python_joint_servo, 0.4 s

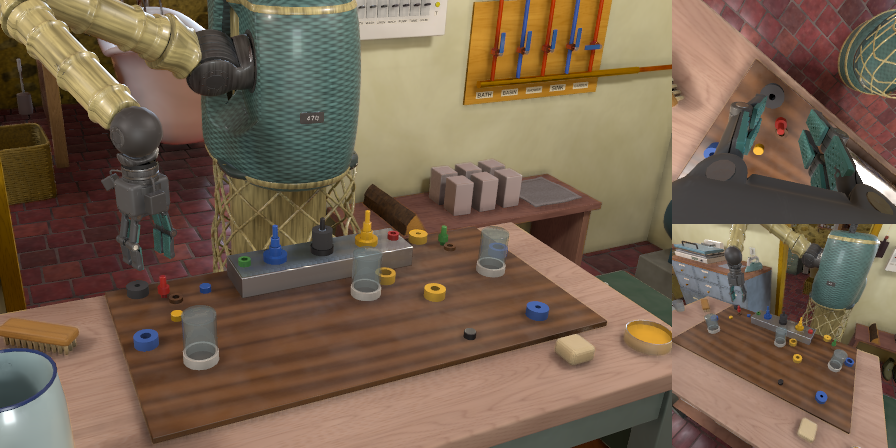R joints 150 57 15 116 -70 -62 5, 622 -443 96, 0 1 -100, -47 88 1, 55. Torso joints 623. Camera 1878 -522 731, -85 30 -42, 32 95 3
arm.servo_j([2.614, 1.002, 0.263, 2.019, -1.224, -1.076, 0.095])
arm.gripper.move(0.055)
torso.move(0.623)

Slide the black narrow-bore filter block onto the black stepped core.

arm.servo_j([2.581, 1.023, 0.225, 1.997, -1.269, -1.035, 0.027])
